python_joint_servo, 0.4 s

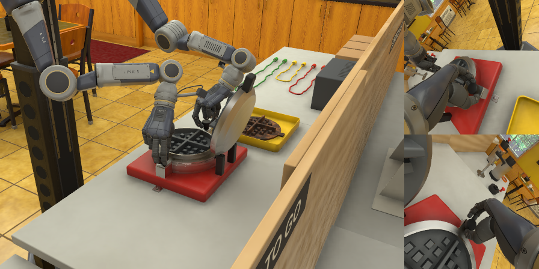R joints 3 34 -52 66 -8 -104 114, 502 -126 899, 1 0 -100, 27 -96 0, 30, tips 14 24 124, 24 70 125, 6 69 124, -10 42 56, -22 42 51. L joints 8 46 -23 37 48 -102 -122, 501 130 899, 0 0 -100, 62 78 0, 29, tips 16 -26 124, 24 -69 125, 6 -70 126, -10 -43 56, -22 -42 51. Torso joints 735. Base. Camera 1051 -923 1484, -42 78 -47, 87 49 3
right.servo_j([0.046, 0.592, -0.901, 1.144, -0.137, -1.817, 1.984])
right.gripper.move(0.030)
right.move_thumb(0.014, 0.024, 0.124)
right.move_index(0.024, 0.070, 0.125)
right.move_middle(0.006, 0.069, 0.124)
right.move_ring(-0.010, 0.042, 0.056)
right.move_little(-0.022, 0.042, 0.051)
left.servo_j([0.141, 0.807, -0.401, 0.651, 0.836, -1.773, -2.127])
left.gripper.move(0.029)
left.move_thumb(0.016, -0.026, 0.124)
left.move_index(0.024, -0.069, 0.125)
left.move_middle(0.006, -0.070, 0.126)
left.move_ring(-0.010, -0.043, 0.056)
left.move_little(-0.022, -0.042, 0.051)
torso.move(0.735)
base.move(0.000, 0.000, 0.000)

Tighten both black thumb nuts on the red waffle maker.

right.servo_j([0.604, 0.369, -1.266, 1.509, -0.224, -1.316, 1.124])
right.gripper.move(0.035)
right.move_thumb(0.014, 0.021, 0.124)
right.move_index(0.024, 0.072, 0.125)
right.move_middle(0.006, 0.071, 0.125)
right.move_ring(-0.010, 0.042, 0.059)
right.move_little(-0.022, 0.041, 0.052)
left.servo_j([0.235, 0.440, -0.234, 1.185, 0.729, -1.478, -1.379])
left.gripper.move(0.035)
left.move_thumb(0.016, -0.022, 0.124)
left.move_index(0.024, -0.072, 0.125)
left.move_middle(0.006, -0.072, 0.125)
left.move_ring(-0.010, -0.042, 0.058)
left.move_little(-0.021, -0.042, 0.051)
